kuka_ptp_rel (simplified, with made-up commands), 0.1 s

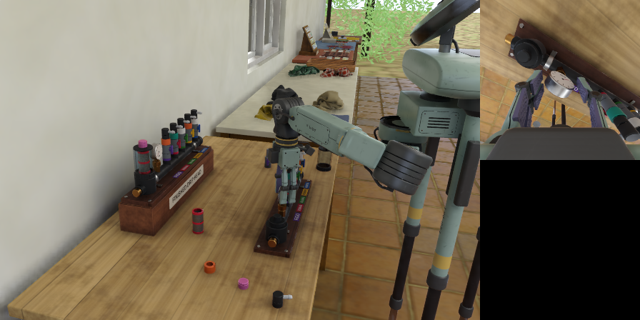R joints -81 104 71 131 67 95 105, 553 72 926, 0 0 -100, 37 -93 0, 61. Torso joints 612. Base. Camera 559 1189 1459, 10 -93 -36, -99 -12 2

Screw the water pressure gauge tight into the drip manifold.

PTP_REL {A1 -0.64, A2 2.04, A3 0.75, A4 -0.03, A5 -1.00, A6 -1.87, A7 -11.02}
